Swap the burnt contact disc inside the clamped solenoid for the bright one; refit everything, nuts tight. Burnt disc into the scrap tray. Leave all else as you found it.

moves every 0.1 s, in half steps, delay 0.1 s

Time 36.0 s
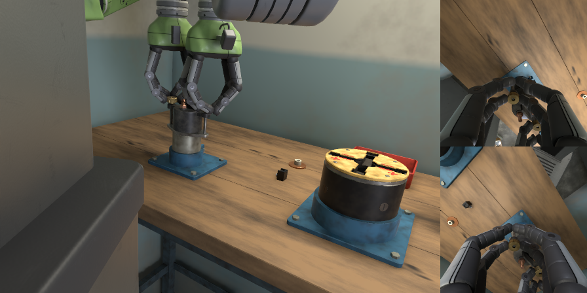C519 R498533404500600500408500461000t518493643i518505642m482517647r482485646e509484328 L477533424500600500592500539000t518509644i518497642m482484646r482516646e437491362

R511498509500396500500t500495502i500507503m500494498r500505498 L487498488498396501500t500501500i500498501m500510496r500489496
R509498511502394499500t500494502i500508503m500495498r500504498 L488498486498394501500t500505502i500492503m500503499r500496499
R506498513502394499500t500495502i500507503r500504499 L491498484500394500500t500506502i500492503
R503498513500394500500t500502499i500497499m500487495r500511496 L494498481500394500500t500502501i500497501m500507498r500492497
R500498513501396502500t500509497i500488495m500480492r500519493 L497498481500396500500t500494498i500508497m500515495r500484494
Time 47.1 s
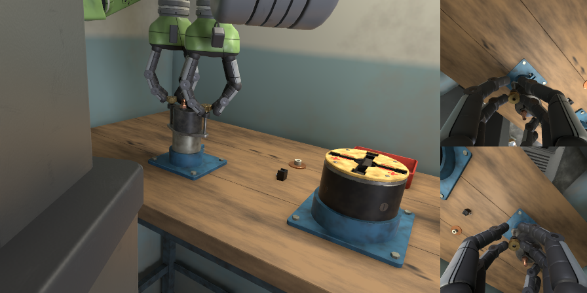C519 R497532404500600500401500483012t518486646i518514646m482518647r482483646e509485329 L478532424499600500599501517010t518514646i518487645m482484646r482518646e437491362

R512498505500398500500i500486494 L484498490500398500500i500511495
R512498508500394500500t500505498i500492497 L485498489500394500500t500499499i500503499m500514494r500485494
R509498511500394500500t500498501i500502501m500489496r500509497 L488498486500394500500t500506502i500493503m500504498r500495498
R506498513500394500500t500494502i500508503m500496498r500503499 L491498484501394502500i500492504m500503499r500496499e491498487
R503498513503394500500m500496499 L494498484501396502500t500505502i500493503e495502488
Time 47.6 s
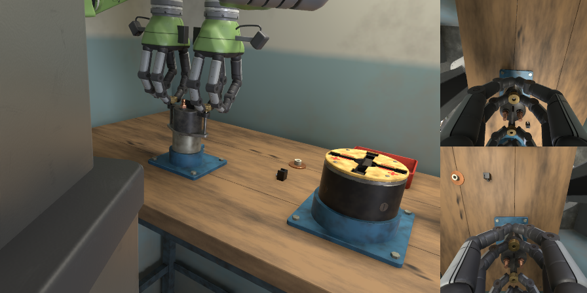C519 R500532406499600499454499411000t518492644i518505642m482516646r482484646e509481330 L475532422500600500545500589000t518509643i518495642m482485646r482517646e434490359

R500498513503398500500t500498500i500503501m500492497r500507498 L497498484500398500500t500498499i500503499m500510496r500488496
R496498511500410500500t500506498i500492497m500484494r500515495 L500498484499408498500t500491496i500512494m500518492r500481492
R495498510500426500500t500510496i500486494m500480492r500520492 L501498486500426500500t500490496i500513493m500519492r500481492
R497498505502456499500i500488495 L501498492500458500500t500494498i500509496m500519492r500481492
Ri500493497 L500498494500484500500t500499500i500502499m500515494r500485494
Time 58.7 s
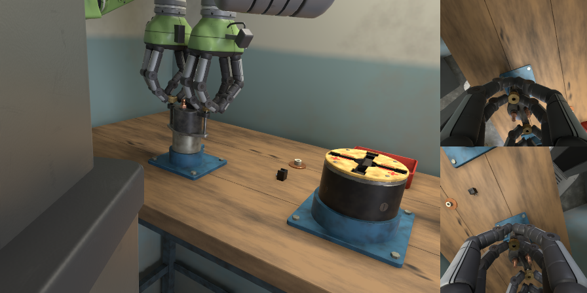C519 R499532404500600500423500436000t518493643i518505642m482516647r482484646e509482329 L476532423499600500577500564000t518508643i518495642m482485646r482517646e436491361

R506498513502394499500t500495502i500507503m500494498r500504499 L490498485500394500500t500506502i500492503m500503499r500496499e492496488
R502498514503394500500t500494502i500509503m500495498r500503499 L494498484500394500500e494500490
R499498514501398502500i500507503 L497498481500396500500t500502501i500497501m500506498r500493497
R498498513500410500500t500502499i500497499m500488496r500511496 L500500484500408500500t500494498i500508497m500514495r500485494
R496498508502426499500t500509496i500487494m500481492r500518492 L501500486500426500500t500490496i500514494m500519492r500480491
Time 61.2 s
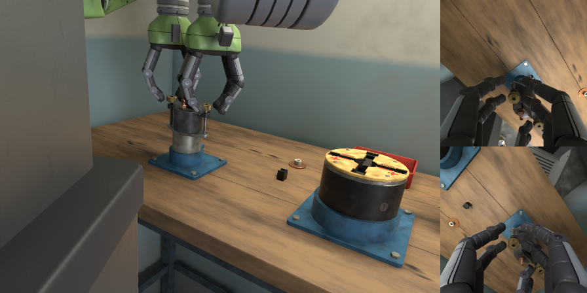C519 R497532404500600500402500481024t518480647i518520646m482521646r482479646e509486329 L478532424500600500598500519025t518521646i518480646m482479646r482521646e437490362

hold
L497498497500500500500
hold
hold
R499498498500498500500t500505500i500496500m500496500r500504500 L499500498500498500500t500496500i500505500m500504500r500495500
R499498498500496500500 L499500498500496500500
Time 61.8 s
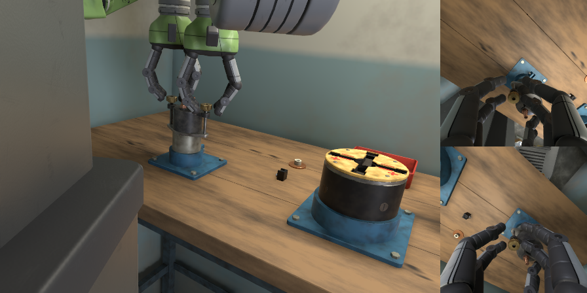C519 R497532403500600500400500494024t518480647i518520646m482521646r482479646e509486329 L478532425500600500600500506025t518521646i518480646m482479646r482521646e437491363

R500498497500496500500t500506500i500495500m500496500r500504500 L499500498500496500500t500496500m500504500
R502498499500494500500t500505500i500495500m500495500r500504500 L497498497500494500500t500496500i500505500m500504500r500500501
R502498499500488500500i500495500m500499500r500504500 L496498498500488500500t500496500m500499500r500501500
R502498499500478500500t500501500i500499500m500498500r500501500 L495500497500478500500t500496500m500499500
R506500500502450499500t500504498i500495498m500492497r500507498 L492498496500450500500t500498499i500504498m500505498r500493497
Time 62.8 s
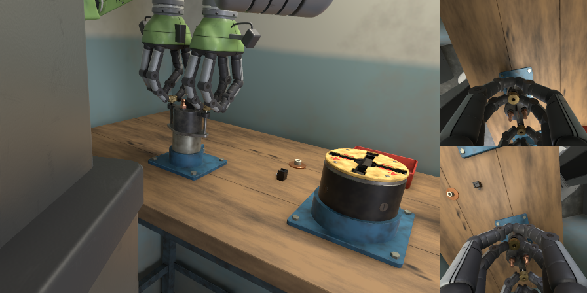C519 R500532405499600500433500426000t518494643i518505643m482517646r482485646e509483330 L475532423500600500567500574000t518508643i518497642m482484646r482516646e435491361

R505498512502404499500t500495502i500507502m500496499r500503499 L494500484500404500500t500505502i500494503m500505499r500494499
R502498512502406499500i500506502r500503499 L497498484499406498500
R499498511500414500500t500499500i500501500m500492497r500507498 L498498486500416500500t500503501
R498498510500430500500t500507497i500490496m500484493r500515494 L500498487498432501500t500496499i500505498m500513496r500486495
R498492504503462500500t500512495i500484493m500478491r500521491 L501494492500460500500t500489496i500514493m500520492r500478491
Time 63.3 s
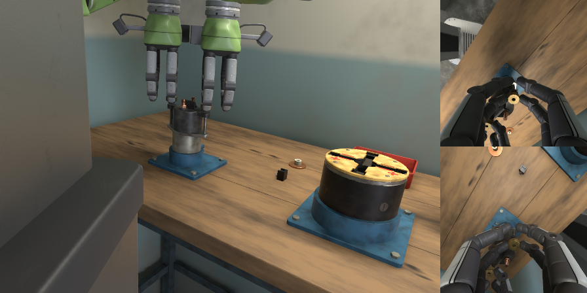C519 R501532409500600499515499401005t518489645i518511645m482517647r482483646e509479333 L474532419500600500485500599005t518512645i518492645m482484646r482517647e433490357

R500488500501488502500m500479491 L499490496t500489495i500516492m500522490r500476489
R499490498500498500500t500504498i500494497m500483493r500516493 Li500512494
R499494498t500497501i500504501m500494498r500506498 L499494498t500499499i500502499m500513495r500486495
R499496498t500494501i500507502m500496499r500503499 Lt500505501i500494502m500505498r500494498
Rt500495501i500506502m500496499r500504499
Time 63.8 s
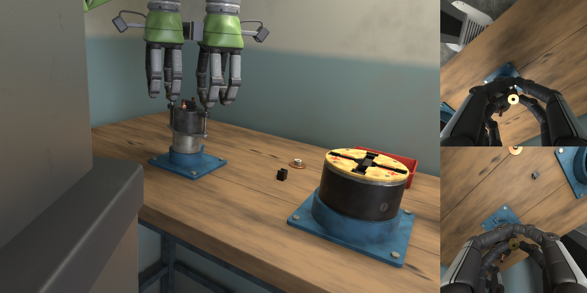C519 R501530409500600500532500405000t518493644i518506643m482516646r482484646e509477334 L474530419500600500468500595000t518508644i518497643m482484646r482516647e433489357

Rt500499500i500501501m500492498r500508498
Rt500507497i500490496m500484494r500516494 Lt500496499i500504498m500514495r500486495
Rt500512495i500484493m500479491r500521491 Lt500490496i500513494m500521491r500479491
Rr500521491 Lt500489495i500515492m500523490r500477489
R500488497t500503499i500496498m500485494r500515494 L499488498t500493497i500510495m500522491r500478490
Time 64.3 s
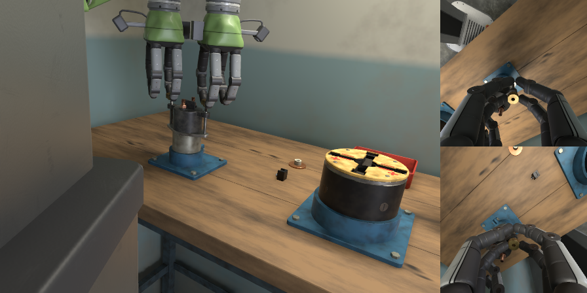C519 R501530410500600500532500405000t518493643i518505643m482516646r482484646e509477334 L474530419500600500468500595000t518509644i518495643m482483646r482516647e433489357

R500474497t500495502i500506502m500496498r500504498 L499472498t500501500i500500501m500511496r500489496
R519466497i500507503m500496499r500504499 L482466497t500505502i500494503m500506499r500495499
R544468497r500504499 L455466499
R564476517500506500500t500502500i500498500m500491497r500509497e511498522 L427478507500506500500i500496501m500507498r500493498
R574490547500514500500t500508497i500488495m500483493r500517493 L406494519498516501500t500495498i500506497m500515494r500485494
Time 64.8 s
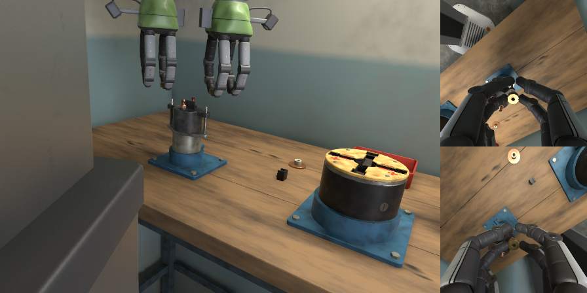C519 R505524409499600500532500405005t518489645i518511645m482517647r482483646e510474333 L470524419500600501468499595003t518512645i518493644m482483647r482516647e431486356

R572500573500520500500t500511495i500484492m500479490r500521491 L413528527498526501500t500489495i500515492m500523489r500477489
R564506587500524500500m500479491 L434566524500532500500t500489495
R554530585500526497500t500503499i500496498m500486495r500514495 L460592515500536500500t500493497i500510495m500521491r500478490
R544558570502526499500t500495502i500506502m500496499r500504499 L485602504500536500500t500501501i500499501m500511497r500489496
R528582542502526499500i500507503m500497499 L497602497501530502500t500505502i500494503m500505498r500495498
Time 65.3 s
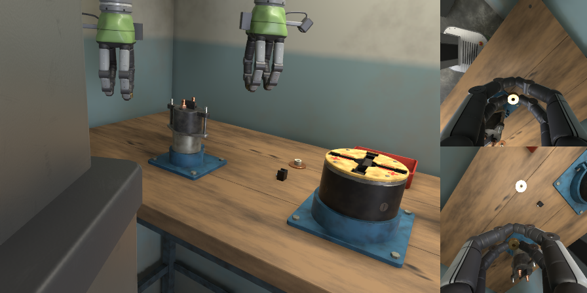C519 R524526428499600499514499401000t518494643i518505643m482516646r482484646e515474353 L450535425500600499492501600000t518508643i518496642m482484646r482516647e424495355

R512600514503528497500i500506502r500504499 L500594494503520500500
R500604500504524499500t500501499i500498499m500491497r500509497 L500576494503512500500m500507498r500493498
R496598495504516499500t500508496i500488494m500483493r500517493 L500556497t500495498i500506497m500515494r500485494
R496580498503510500500t500511495i500484493m500479491r500521491 L500540497t500489495i500515492m500523490r500477490
R496560498503504500500 L500528497t500489495i500515492
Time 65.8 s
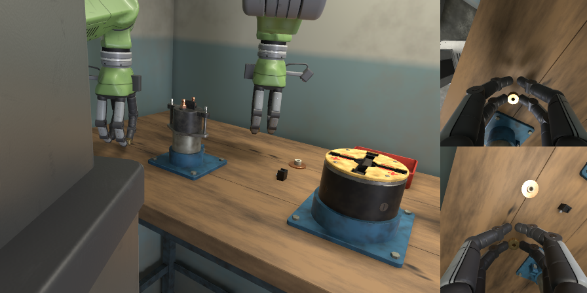C519 R528551434500600499492499400000t518492644i518508643m482516646r482484646e517483358 L450559425500600499510501600004t518512645i518492644m482483647r482516647e423500353

R497540497t500503499i500496498m500485494r500514494 L500514500t500493497i500510495m500521491r500479491
R497528497t500495502i500506503m500496499r500504499 Lt500501500i500499500m500511496r500489496
R499516498t500495502i500507503r500503499 L500500497t500505502i500494503m500505499r500495499
Rm500496499 Lt500505502i500494503
R499500498t500502500i500498499m500491497r500509497 Lt500503501i500496502m500507498r500493498
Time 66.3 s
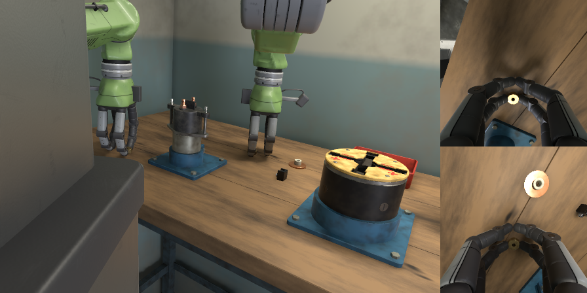C519 R528563434499600500490500400002t518490644i518509644m482517646r482483646e517486359 L450563425500600500509500600000t518510644i518495643m482483647r482516647e423500352

Rt500508496i500488494m500483493r500517493 Lt500495498i500507497m500515494r500485494
Rt500511495i500484492m500479491r500521491 Lt500489495i500515492m500523490r500477490
Rt500509496 Li500515493
Rt500503499i500496498m500486494r500514494 Li500509495m500521491r500479491
Rt500495502i500506503m500496499r500504499 Lt500501500i500499500m500511496r500489496
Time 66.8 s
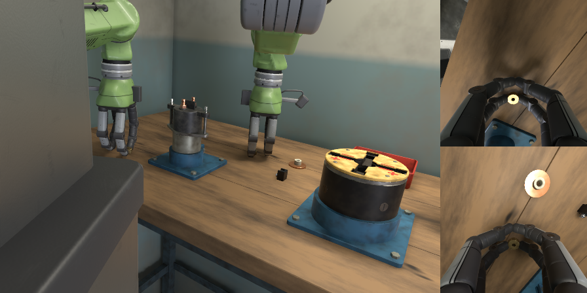C519 R528563434499600500491500400000t518494643i518505642m482515646r482484646e517486359 L450563425500600500509500600000t518508643i518497642m482484646r482516646e423500352

Ri500507503m500497499 Lt500505502i500493503m500505499r500495499
Rt500494502i500508503m500498499r500502499 Lt500509502i500490503m500502499r500498499
Rt500491502i500510502m500502500r500498500 Lt500517503i500480504m500492500r500509500
Rt500488501i500513502m500506500r500494500 Lt500523502i500474503m500483500r500518500
Rt500489501m500507501r500493501 Lt500520501i500476501m500481500r500520500
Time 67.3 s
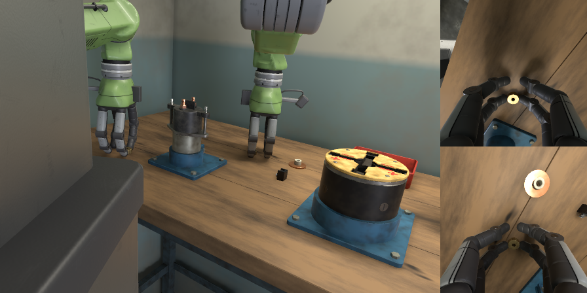C519 R528563434499600500491500400014t518485646i518515646m482517646r482482646e517486359 L450563424500600500509500600022t518521646i518483646m482481646r482519646e423500352

R499484498m500507500 L499488498i500483500m500482500r500519500
R499464498i500504500m500503500r500497500 L499470498t500504500i500489500m500487500r500514500
R500434497 L500442500500506500500i500496500m500496500r500504500
R500410497 L499420498500512500500i500499500m500501500r500499500
R500392497 L500404497500518500500i500501500r500496500
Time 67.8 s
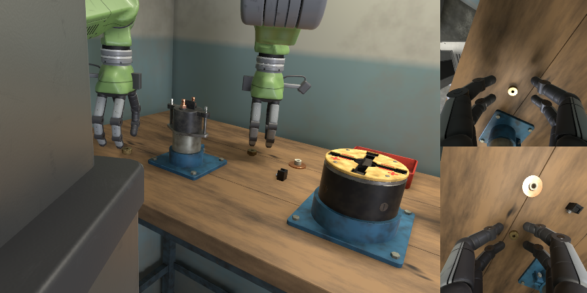C519 R528553434499600501491500400032t518476647i518524646m482524646r482476646e517485357 L450554425500600500513500599058t518536647i518462647m482460647r482540647e423500352

R500384497 L500394497500522500500
R508392494497506500500 L512394495500522500500
R517414486497514500500 L532402491498522501500i500501500m500501500
R530442477497538500500 L560426484497524500500
R541468468498568501500 L586454474497524500500
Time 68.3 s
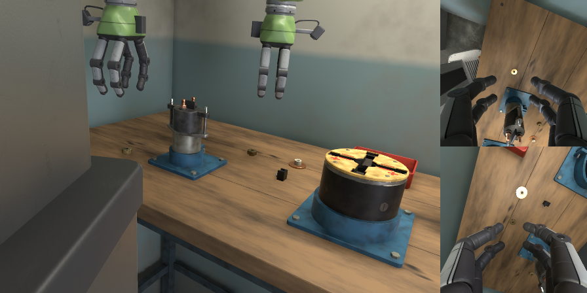C519 R530526432500600500482500402032t518476647i518524646m482524646r482476646e518476357 L455527423500600501532499595058t518536647i518463647m482463647r482537647e425493356

R547486463500584500500 L600476470498522501500
R549496461500588500500 L605492469500522500500
R547500463497590500500 L600506470500522497500
R547500463497590500500 L589520472499522498500
R547498463499588498500 L558540482499516498500
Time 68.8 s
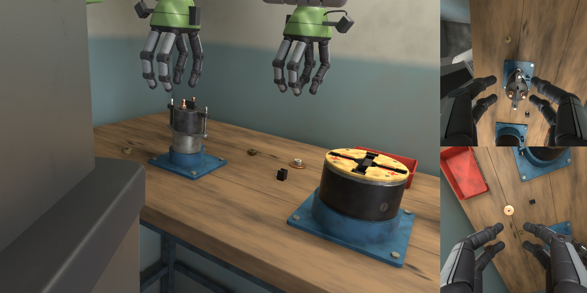C519 R543523422499600500416500445032t518476647i518524646m482524646r482476646e521479351 L482524415499600500552501586057t518536647i518463647m482463647r482537647e437487358

R546498461500588500500 L520558493500510497500
R538498465500580500500 L499556498
R532498473499568498500 L493540498
R521498482499542498500 L496522498
R506498492500516500500 L499510498
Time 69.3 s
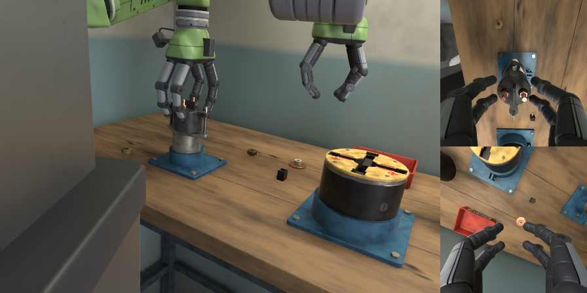C519 R555523414500600501401500515032t518476647i518524646m482524646r482476646e524483346 L487537414500600499557501582057t518536647i518463647m482463647r482537647e439492357

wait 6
R497498497
hold
hold
hold
Rt500496502i500504502m500504502r500496502
Rt500482504i500517504m500518504r500482504
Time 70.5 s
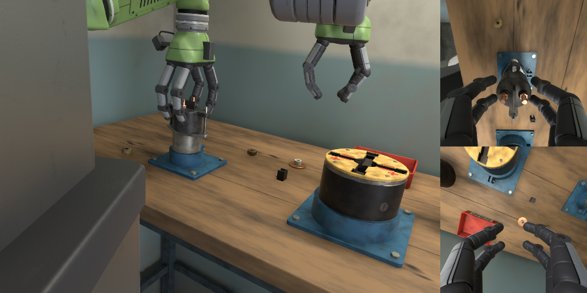C519 R555523413500600501402500518032t518476647i518524646m482524646r482476646e524483346 L487538414500600500557500582057t518536647i518463647m482463647r482537647e439493357

Rt500469503i500535503m500535503r500465503
Rt500458499i500543499m500543499r500457499
Rt500468496i500535496m500534496r500466496
Rt500481496
Rt500492498
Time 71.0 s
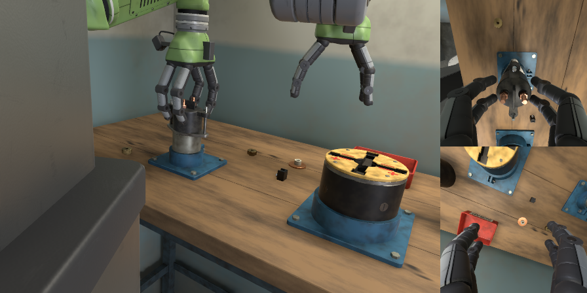C519 R555523413500600501402500518123t518431648i518570648m482569648r482430648e524483346 L487538414500600500557500582057t518536647i518463647m482463647r482537647e439493357

Rt500497499i500502499m500503499
hold
Rt500513500i500494500m500495500r500505500 Lt500495500i500505500m500505500r500495500
Rt500513500i500489500m500489500r500511500
Rt500512500i500488500m500488500r500512500 Lt500495500i500505500m500505500r500495500
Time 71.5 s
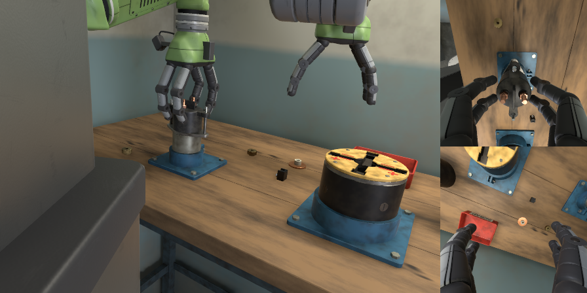C519 R555523413500600501402500518121t518433647i518570647m482571647r482429647e524483346 L487538414500600500557500582053t518534647i518465647m482465647r482535647e439493357

Rt500507500i500489500m500489500r500511500 Lt500496500i500505500m500505500r500495500
Rt500505500i500489500m500489500r500511500 Lt500490498i500513497m500513497r500487497
Rt500504500i500489500m500489500r500511500 Lt500480494i500528491m500527491r500473491
Rt500504500i500489500m500489500r500511500 Lt500476491i500533487m500533487r500467487
Rt500506499i500489498m500489498r500511498 Lt500481494i500526491m500525492r500474492
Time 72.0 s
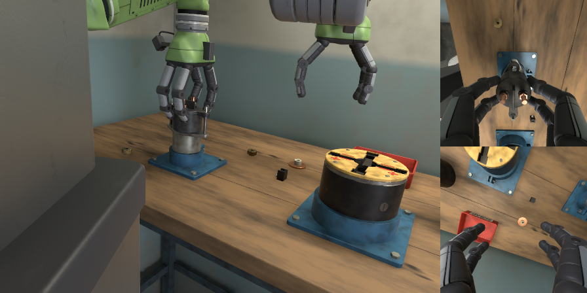C519 R555523413500600501402500518092t518444647i518552647m482553647r482448647e524483346 L487538414500600500557500582042t519529646i518471646m482472646r482528646e439493357

Rt500507500i500488494m500489494r500511494 L496492498t500485496i500521494m500520495r500480495
Rt500508500i500488489m500488489r500512489 L496478498t499488497i500517495m500516496r500484496
Rt500508498i500487486m500487486r500513486 L497462497t499490497i500515496m500513497r500486496
Rt500509494i500489489m500489489r500511489 L497448497t499491498i500513497m500511498r500488497
R486498499t500509491i500490494m500489494r500510494 L497436500t500492498i500511498m500510498r500489498
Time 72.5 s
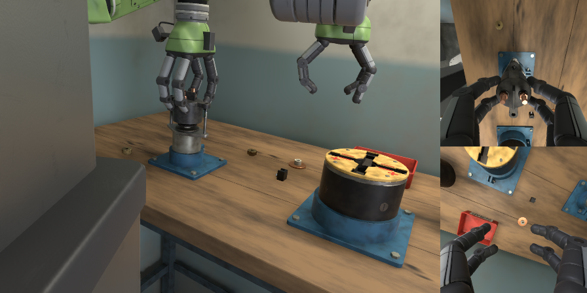C519 R555523413500600501402500518061t518456646i518533634m482533634r482467634e524483346 L487533414500600500557500582042t519529646i518471646m482471646r482529646e439491357

R466498500t500509488i500491498m500490498r500510498 L495426504
R442498502t500511489i500495499m500494499r500506499 L476438521r500490498
R412498504t500510493i500495500m500495500r500505500e471498491 L448466550
R390498507t500508497i500496500m500497500r500504500e467496489 L429488571i500511498m500510498
R380498507t500508499m500497500r500503500e467498492 L421494577m500509498
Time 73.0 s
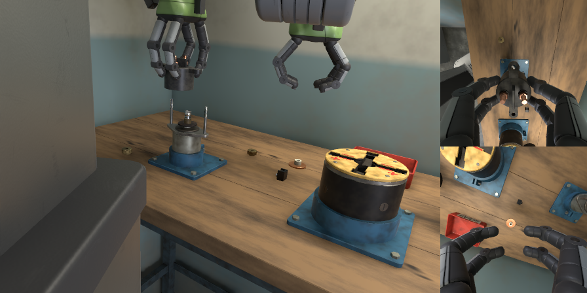C519 R540523414500600501402500518035t518472631i518523631m482522631r482478631e520484344 L480519422500600500557500582043t519529646i518470646m482471646r482529646e439484361

R379498509e469496497 L421498577t499493499
R379498509t500505500 L426498576
R380498507t500500499i500497499m500497499r500503499 L432496568
R380498507t500504498i500490496m500491496r500510496 L441496558t500493498i500510498m500508498r500492498
R389506505t500500499i500499500m500499500r500501500 L454498544t500494498i500508498m500507498r500493498
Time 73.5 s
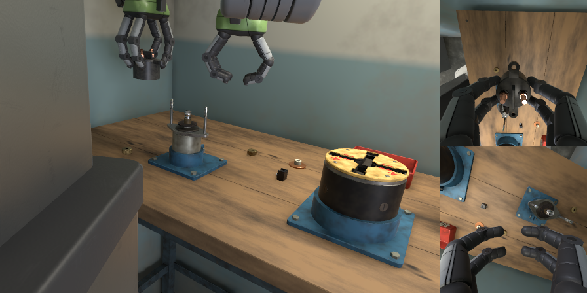C519 R507523417501600500402501518024t518478630i518519630m482519630r482481630e511484343 L460519443500600499557501582043t519529647i518470647m482471646r482529646e433482375

R406516504t500501501i500503501m500503501r500497501 L465496533t500495499i500507499m500506499r500494499
R434526503m500505502 L477496519
R466530500r500497501 Lt499492498i500511497m500510498r500490498
R489524499 Li500512497m500511498r500489498
R496512498 Lm500510498
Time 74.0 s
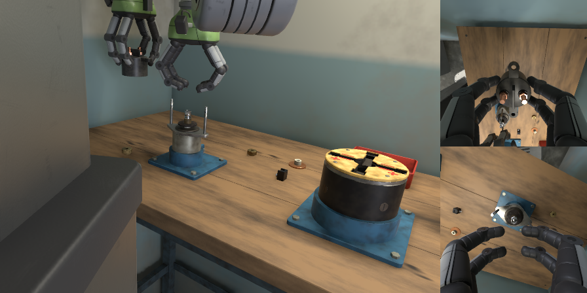C519 R488529419500600500402500518024t518480631i518520630m482519630r482480630e505487346 L454519449500600499557500582043t519529647i518470646m482471646r482529646e431481380

R500504497 L500498497501500502500t500493498i500510498r500490498
hold
Lm500508498r500492498
L500496497m500509498r500491498
Lm501510498r501490498
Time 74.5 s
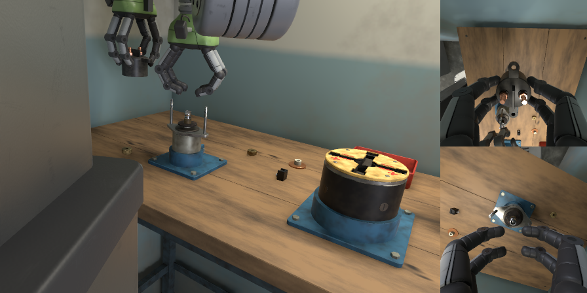C519 R488531419500600500402500518024t518480631i518520630m482520630r482480631e505488345 L454519449499600500557500582043t519529646i518470646m482471646r482529646e431481380

Lt500492498i501511497
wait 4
R502500499
hold
hold
hold
